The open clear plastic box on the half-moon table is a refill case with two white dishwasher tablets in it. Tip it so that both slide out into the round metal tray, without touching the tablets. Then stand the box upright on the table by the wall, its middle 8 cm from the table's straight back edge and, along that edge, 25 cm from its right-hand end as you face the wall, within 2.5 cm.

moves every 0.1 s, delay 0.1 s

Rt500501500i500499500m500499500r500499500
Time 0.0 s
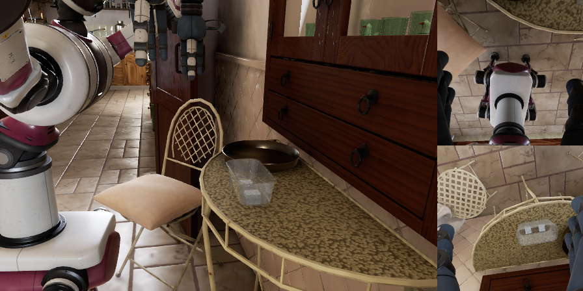C517 R470506407500600500494500600126t500425645i523574647m500574647r477574647e436484345 L483520489500600500506500400126t500576645i523426647m500426647r477426647e462476564

R502502502499498501500 L499500502
R505504505498496501500 L498500504
R510507511497491502500e517498511 L497500509
R516511516495487504500 L496500513
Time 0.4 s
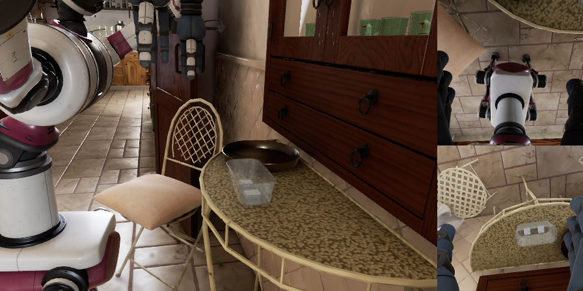C517 R472507409498600497487502599126t500426645i523572647m500572647r477572647e439484347 L483520491500600500506500400126t500576645i523426647m500426647r477426647e461476566

R519515519493484505500 L495500516
R519515521493483505500 L494500518
R519515520494483505500 L493499518
R520516520494483505500 L493500516
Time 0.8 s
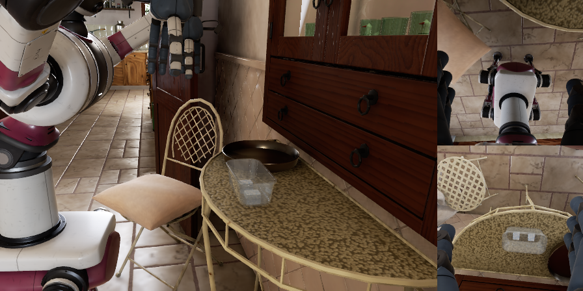C517 R480513417492599487463510592126t500426645i523573647m500573647r477573647e451481357 L480520498500600500506500400126t500576645i523426647m500426647r477426647e458477573

R520517519493483504500 L495500513
R519516519493483504500 L497500510
R518516519494483504500 L498500506
R519518518494483505500
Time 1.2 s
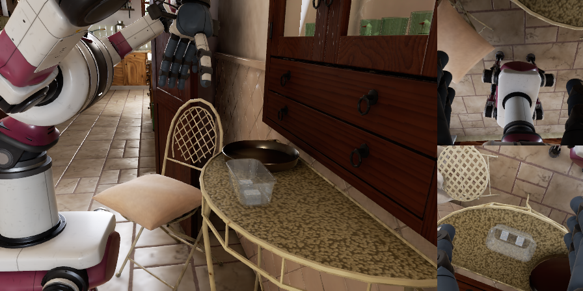C517 R488520424490596475440514579126t500426645i523573647m500573647r477573647e462480368 L479520503500600500506500400126t500576645i523426647m500426647r477426647e456478577

R519519518493483505500e518497530
R519518518493483504500e513491531
R518518518494483504500e509487531
R518519517494483504500e508489532
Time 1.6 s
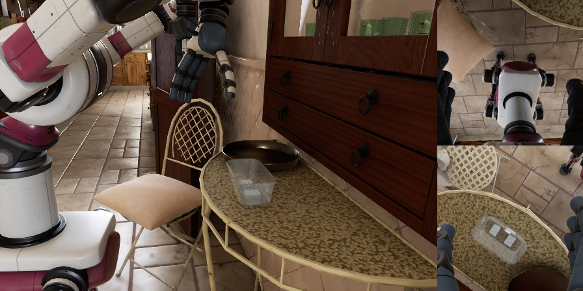C517 R496528432490592463422516560126t500426645i523573647m500573647r477573647e468477382 L479520503500600500506500400126t500576645i523426647m500426647r477426647e456478577

R518520516493483505500e509493532
R517519515493483504500e509496532
R517521514494483504500e510501530
R518522514494483505500e510505528
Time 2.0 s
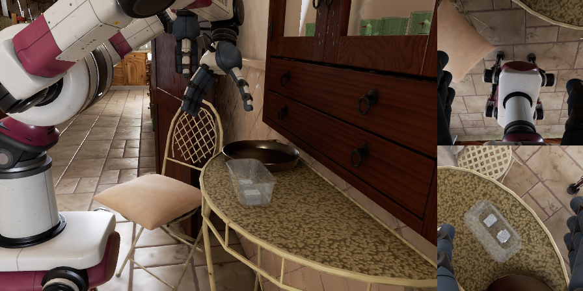C517 R504536438494587452408514537126t500426645i523573647m500573647r477573647e472476395 L479520503500600500506500400126t500576645i523426647m500426647r477426647e456478577

R517523513494483505500e508503529
R516523512494482504500e507504527
R515525511493482504500
R515526509493483504500
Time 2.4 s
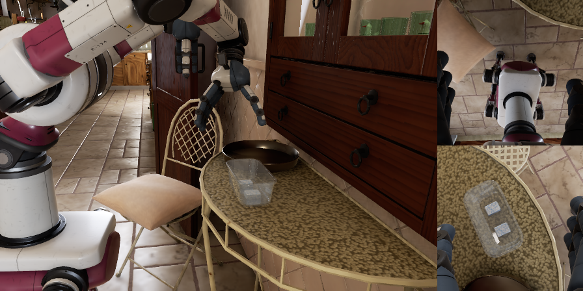C517 R511546443501582443401509511126t500426645i523573647m500573647r477573647e477479407 L479520503500600500506500400126t500576645i523426647m500426647r477426647e456478577

R514527507494483504500e505507523
R513527506494483505500e503505522
R511524504494485504500
R508520501496488503500
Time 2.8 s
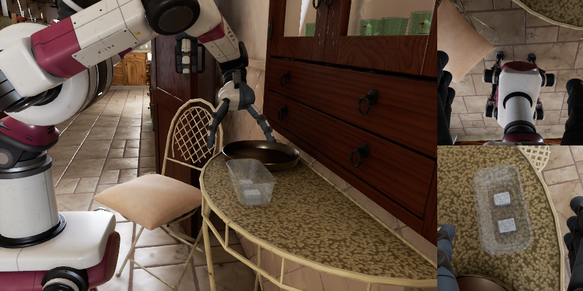C517 R517557445509577436401502487126t500426645i523573647m500573647r477573647e479483416 L479520503500600500506500400126t500576645i523426647m500426647r477426647e456478577

R504512500498493502500
R501504500499497500500
hold
hold
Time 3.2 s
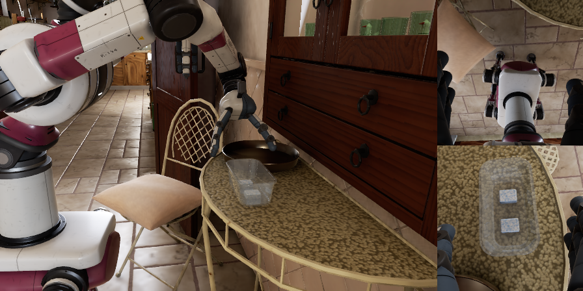C517 R518560445513575435402500481126t500426645i523573647m500573647r477573647e480484417 L479520503500600500506500400126t500576645i523426647m500426647r477426647e456478577

R500501499
R500506497t500509500i500491500m500491500r500491500
R501513495t500512500i500488500m500488500r500488500
R502523492i500489499m500489499r500489499
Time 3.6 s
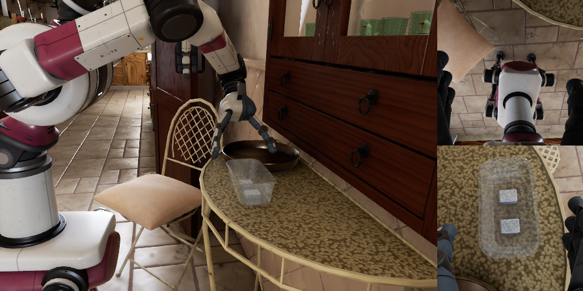C517 R518563444513575435402500481114t500433646i523565647m500565647r477565647e480486416 L479520503500600500506500400126t500576645i523426647m500426647r477426647e456478577

R503528491t500508499i500490499m500490499r500490499
R502529492t500506500i500489500m500489500r500489500
R501525493t500506499i500489500m500489500r500489500
R501518496t500507499i500495500m500495500r500495500
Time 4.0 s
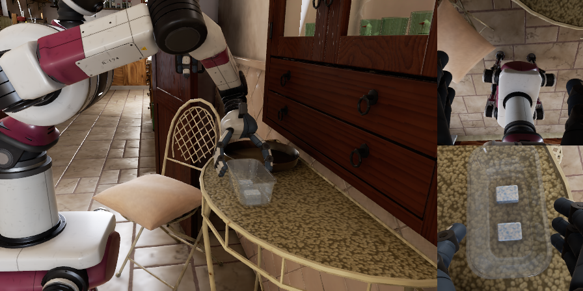C517 R519575440513575435402500481093t500441645i523552647m500552647r477552647e483492415 L479520503500600500506500400126t500576645i523426647m500426647r477426647e456478577

R501511498t500508500i500496500m500496500r500496500
R500505500t500504500i500499500m500499500r500499500
Rt500500501i500496500m500496500r500496500
R500500500t500501500i500499500m500499500r500499500
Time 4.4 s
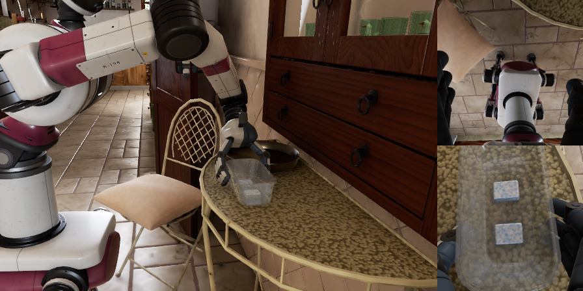C517 R519578440513575435402500481085t500445645i523548647m500548647r477548647e483493415 L479520503500600500506500400126t500576645i523426647m500426647r477426647e456478577

Rt500502500i500499500m500499500r500499500
Rt500508500i500497500m500497500r500497500
Rt500511500i500495500m500495500r500495500
Rt500513500i500493500m500493500r500493500
Rt500510499i500494500m500494500r500494500
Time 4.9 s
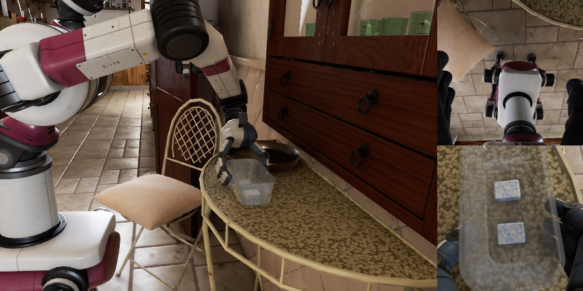C517 R519578440513575435402500481074t500453645i523545647m500545647r477544647e483493415 L479520503500600500506500400126t500576645i523426647m500426647r477426647e456478577

R500499500t500509500i500492500m500493500r500494500
R500493500501500500500i500491500m500492500r500493500
R500484502503500501500t500509500
R502472505508499502500
